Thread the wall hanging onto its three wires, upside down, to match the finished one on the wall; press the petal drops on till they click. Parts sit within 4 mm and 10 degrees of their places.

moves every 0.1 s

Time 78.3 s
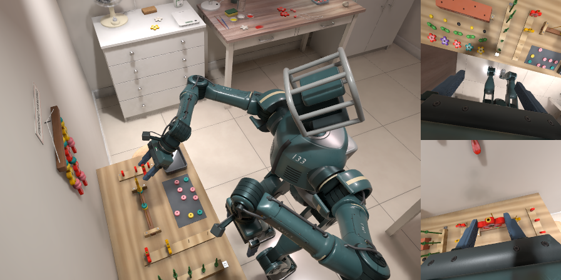C550 R438726401435571472461500592055e485700490 L521703334500600501460499591110e584673302

R492501496
R485501493500500499500
R482501493
R483501494
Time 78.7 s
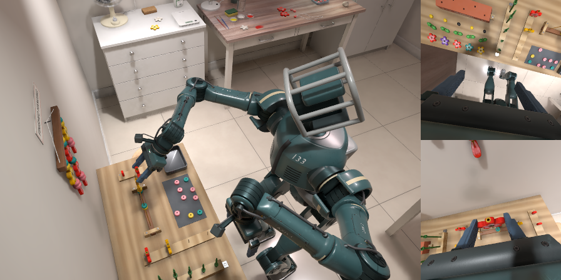C550 R432726399436572472461500592055e484700486 L521703334500600501460499591110e584673302

R488501496
R494502498
R497505499
R499507499
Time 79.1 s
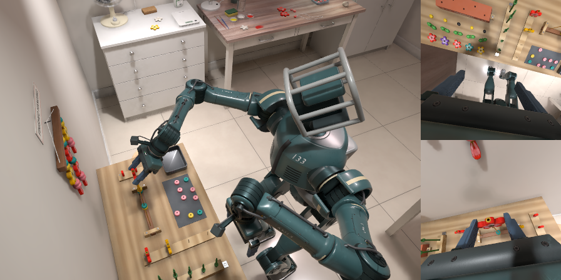C550 R429728398436571472461500592055e484701484 L521703334500600501460499591110e584673302

R500508499
R501508500
hold
R500501500
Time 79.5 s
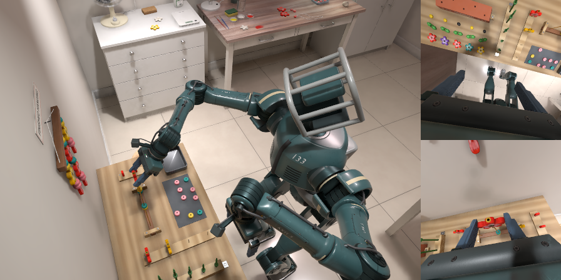C550 R429730398436571472461500592055e483703485 L521703334500600501460499591110e584673302

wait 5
R500499500
hold
hold
hold
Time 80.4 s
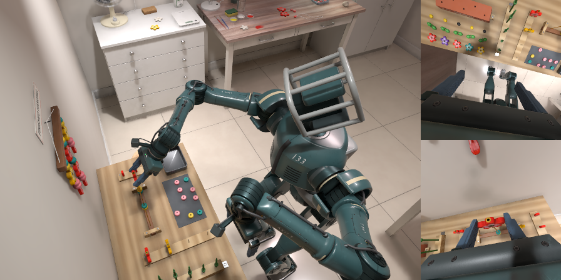C550 R429730398436571472461500592055e483703484 L521703334500600501460499591110e584673302

R500509500
R500520500
R499534501
R500545501
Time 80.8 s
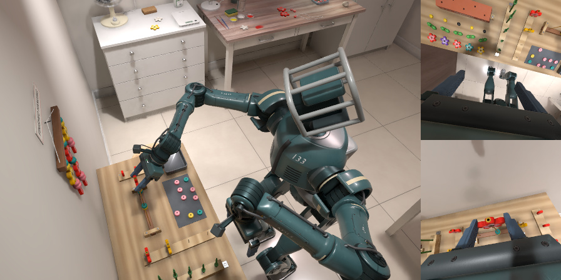C550 R429741398436571472461500592055e483706485 L521703334500600501460499591110e584673302

R500551500
R500552500
R500551500e501520500
R501548500e501518498
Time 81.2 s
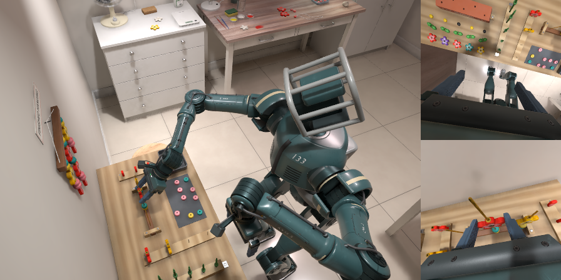C550 R429763398436571472461500592055e483716485 L521703334500600501460499591110e584673302

R500537500
R500525500500500500512
R500512500
hold
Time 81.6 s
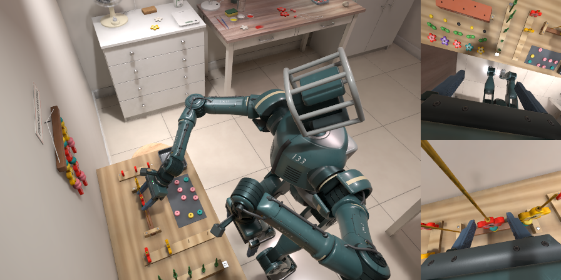C550 R429773398436571472461500592067e484721484 L521703334500600501460499591110e584673302

hold
hold
hold
hold
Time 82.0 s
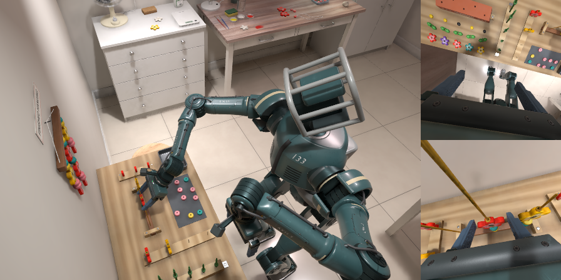C550 R429773398436571472461500592067e484721484 L521703334500600501460499591110e584673302

hold
hold
R512500505
R525500509500500500464
R538503509
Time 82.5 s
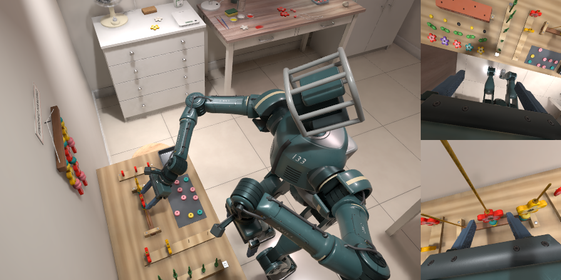C550 R435773400436571472460500592067e484721488 L521703334500600501460499591110e584673302

R546506504
R551510498
R553512493
R554512490
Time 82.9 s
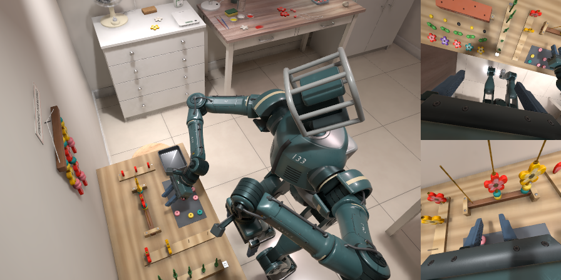C550 R456776400435571472461500592032e485725489 L521703334500600501460499591110e584673302

R554512490
R553513491e499514476
R551512491
R541509492
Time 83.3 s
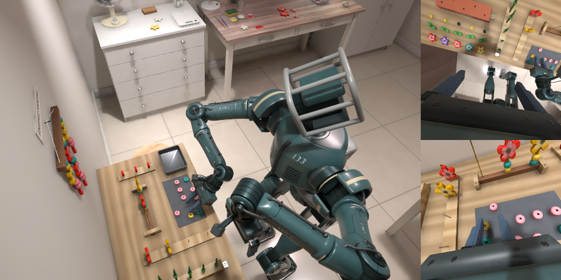C550 R479781396435571472461500592031e485732479 L521703334500600501460499591110e584673302

R528506495
R514504498
hold
hold
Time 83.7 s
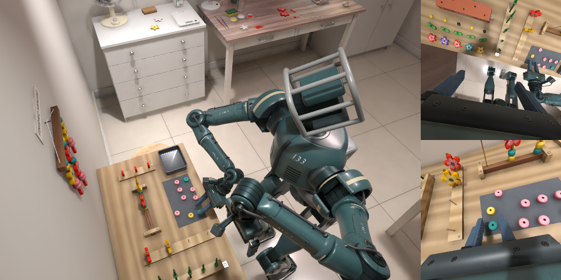C550 R487783394435571472461500592031e486735474 L521703334500600501460499591110e584673302

hold
hold
R500507500
R500515500
R500518500500500501500
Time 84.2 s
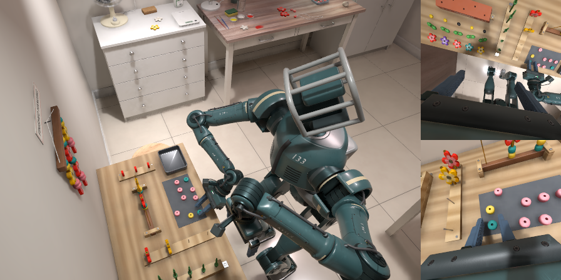C550 R487786394436571472461500592031e486736475 L521703334500600501460499591110e584673302

R500516500500500501487
R501510500
R501504499
R500502499500500499493
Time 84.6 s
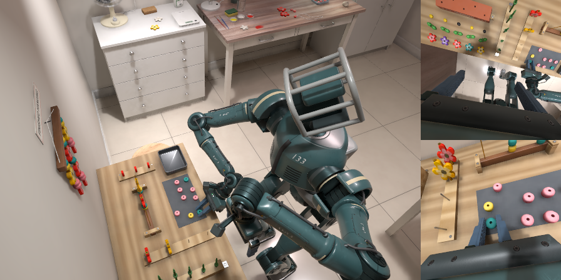C550 R487790394435570472461500592023e487738474 L521703334500600501460499591110e584673302

hold
hold
R500495500
R499486499
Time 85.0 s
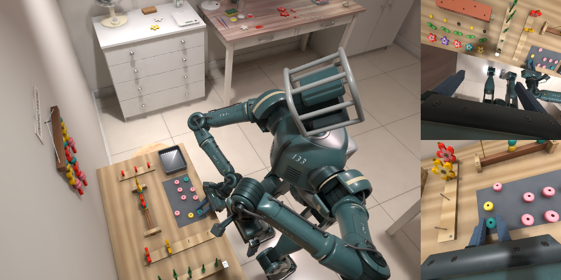C550 R487790394435571472461500592022e487738474 L521703334500600501460499591110e584673302

R490473496
R480466494
R470466490
R463469488
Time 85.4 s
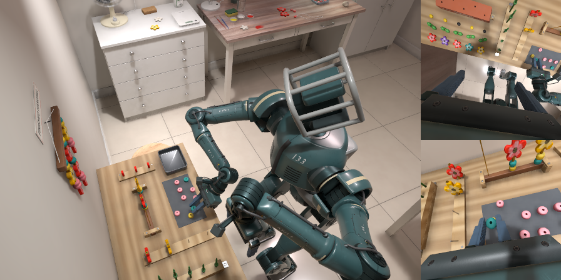C550 R479777392435571472461500592022e484730475 L521703334500600501460499591110e584673302

R460470487
R460470486
R460470486
R460471487
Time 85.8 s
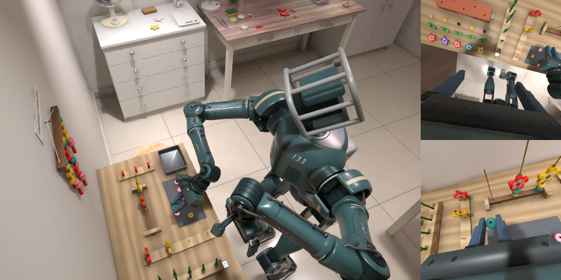C550 R462764386435571473461500592022e483722474 L521703334500600501460499591110e584673302

R460471487
R462472489
R471478493
R480485496
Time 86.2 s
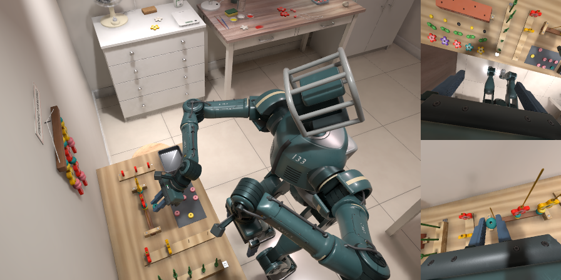C550 R446753381436571473461500592022e482716471 L521703334500600501460499591110e584673302

R490492498
R497497500
hold
hold
hold
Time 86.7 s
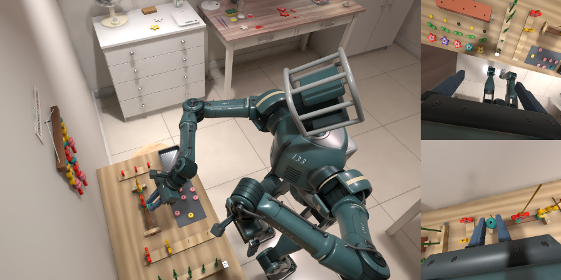C550 R443751380435571472461500592022e482715470 L521703334500600501460499591110e584673302

hold
R500501500
hold
R500501500
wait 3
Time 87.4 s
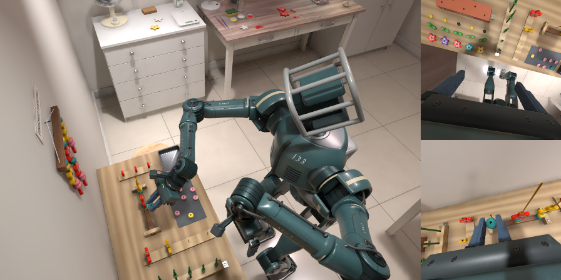C550 R443751380435571472461500592022e482715470 L521703334500600501460499591110e584673302

R491500496
R483499493
R486500494
R493502497
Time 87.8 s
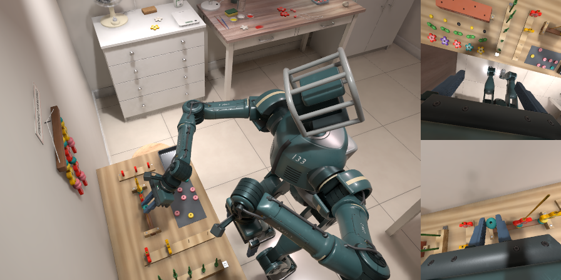C550 R439751378435571473461500592022e482715468 L521703334500600501460499591110e584673302

R497505499
R499509499
R500516499
R500524500
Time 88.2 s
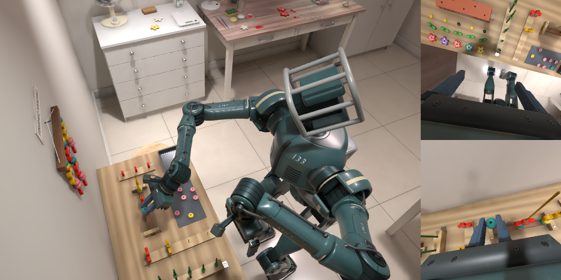C550 R438755378435571472461500592022e482717467 L521703334500600501460499591110e584673302

R500535500
R500544500e502517498
R500549500
R500547500
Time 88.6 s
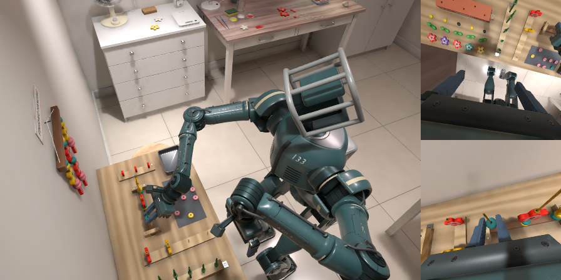C550 R438773378435571473461500592022e483725467 L521703334500600501460499591110e584673302

R501536500
R501523501500500500510
R500511501500500500509
R500503500
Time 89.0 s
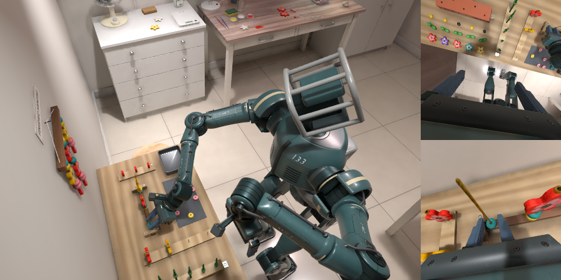C550 R438784378435571472461500592032e484731466 L521703334500600501460499591110e584673302

hold
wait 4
R500499499
hold
hold
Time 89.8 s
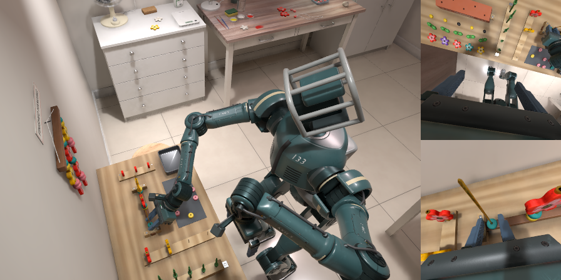C550 R438784378435571472461500592031e484731466 L521703334500600501460499591110e584673302

hold
R511495505
R524490510
R534491514
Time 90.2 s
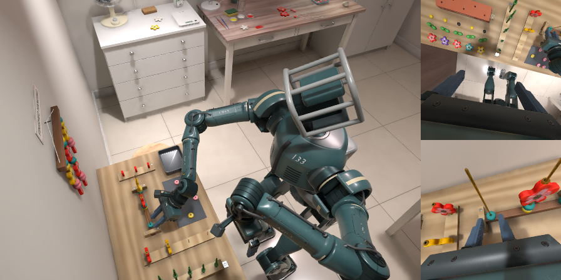C550 R445781381435571472461500592031e484730469 L521703334500600501460499591110e584673302

R540495514
R544500514
R546504513
R547506513
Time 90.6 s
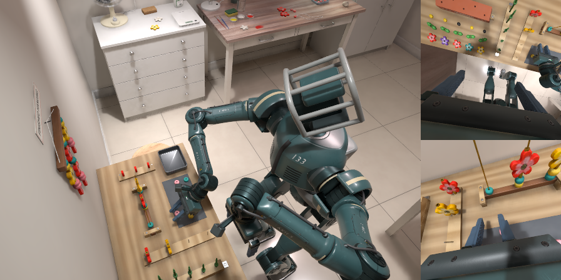C550 R464782387435571472461500592031e485732475 L521703334500600501460499591110e584673302

R544505512
R534504509
R523503506
R512502503
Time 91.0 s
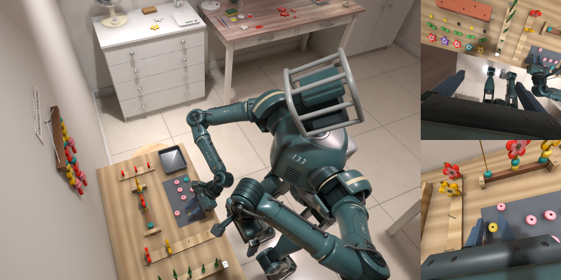C550 R477783391435571472461500592031e486735475 L521703334500600501460499591110e584673302

hold
hold
hold
hold
R500507500
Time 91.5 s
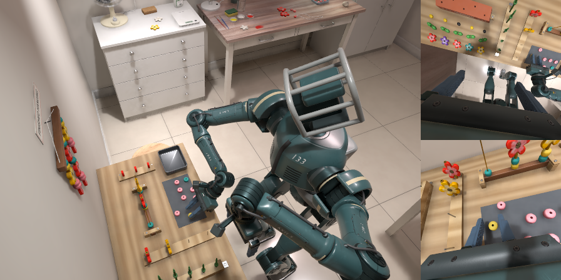C550 R477783391435571472461500592031e486735475 L521703334500600501460499591110e584673302

R500515500
R500518500
R500516500500500500487
R500511500
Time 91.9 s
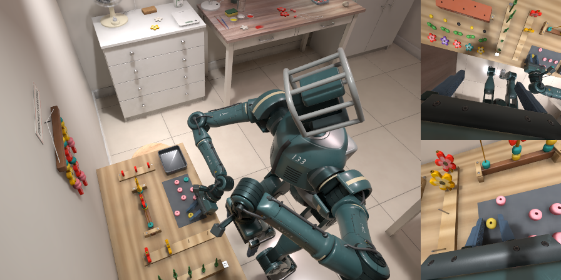C550 R478790391435571472461500592026e487738475 L521703334500600501460499591110e584673302

R500504500
hold
R500501500
R500501500500500500493
R500501500500500500504
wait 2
R500494500
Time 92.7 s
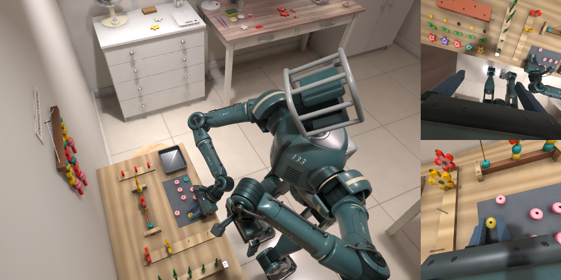C550 R478791391435571472461500592022e487739475 L521703334500600501460499591110e584673302

R498485499
R490471497
R481462494
R471460491
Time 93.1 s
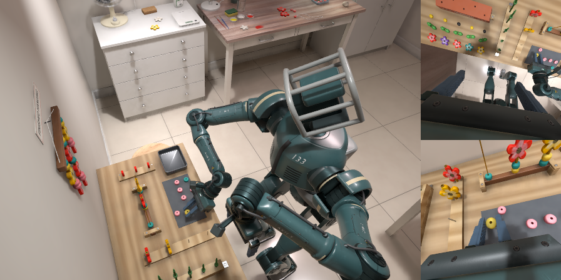C550 R473780389435571472461500592022e485733475 L521703334500600501460499591110e584673302

R464462489
R461463488e494473497
R461462487e495474495
R462463488
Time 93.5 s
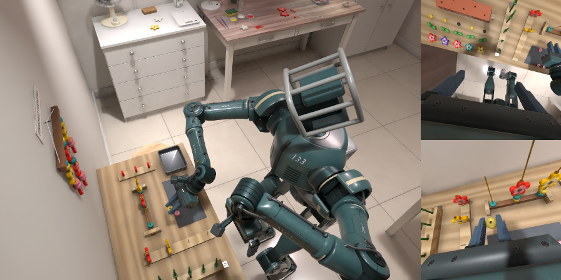C550 R457763384435571473461500592022e483722473 L521703334500600501460499591110e584673302

R463465489
R470473492
R479483496
R489492499
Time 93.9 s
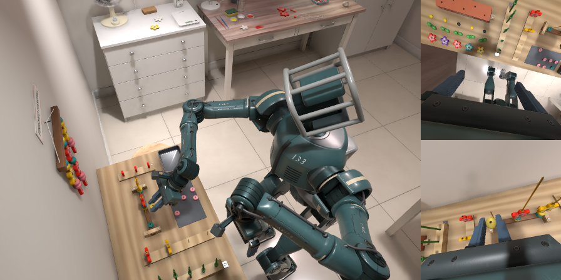C550 R444751380435571473461500592022e482716470 L521703334500600501460499591110e584673302

R496497500
hold
R500500500
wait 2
R501501500
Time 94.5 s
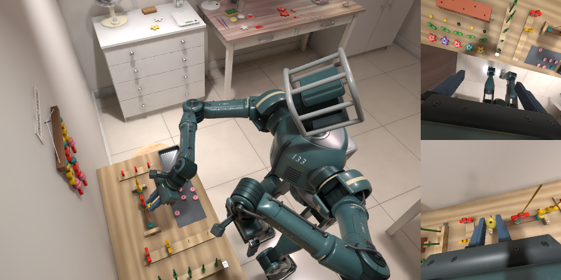C550 R443751380435571472461500592022e482716470 L521703334500600501460499591110e584673302

hold
R500501500
hold
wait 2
R492500496
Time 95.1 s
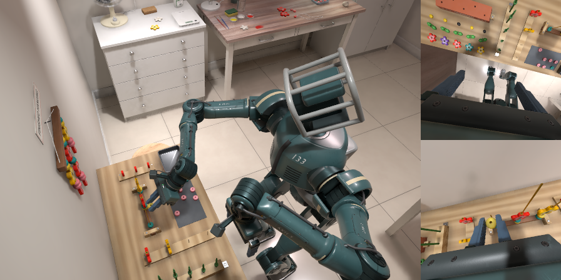C550 R443751380435571472461500592022e482716470 L521703334500600501460499591110e584673302

R484501493
R486501494
R493502498
R497505499
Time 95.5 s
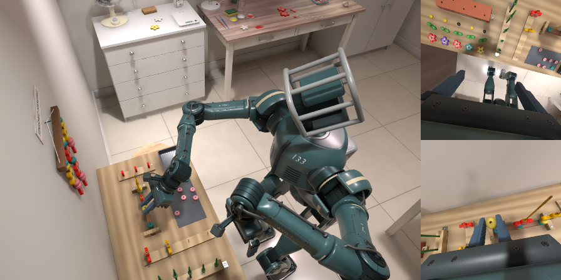C550 R438751378435571472461500592022e482716468 L521703334500600501460499591110e584673302

R499509499
R500515499
R500521500
R500532500
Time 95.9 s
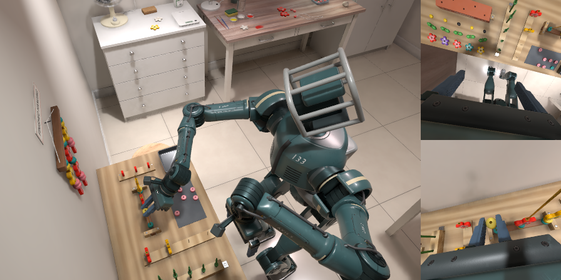C550 R438758378435571473461500592022e482719467 L521703334500600501460499591110e584673302

R500541500
R500546500
R500543500
R501533500
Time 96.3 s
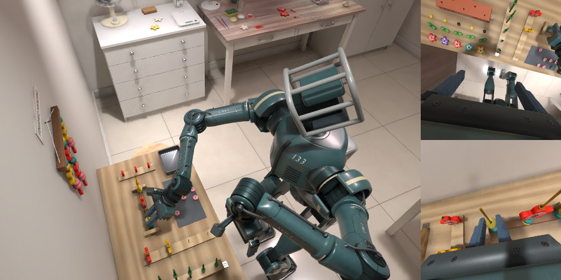C550 R438776378435571473461500592022e484728467 L521703334500600501460499591110e584673302

R501521501500500500510
R500510500500500500509
R500503500
hold
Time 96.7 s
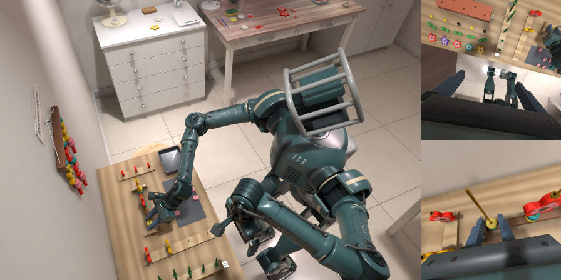C550 R438782378435571472461500592031e485731466 L521703334500600501460499591110e584673302

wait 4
R499499500
hold
hold
hold
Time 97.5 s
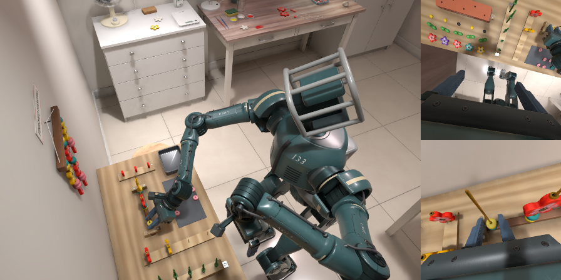C550 R438782378435571472461500592031e485731466 L521703334500600501460499591110e584673302

R512495505
R524489508500500500537
R528482501
R526477489
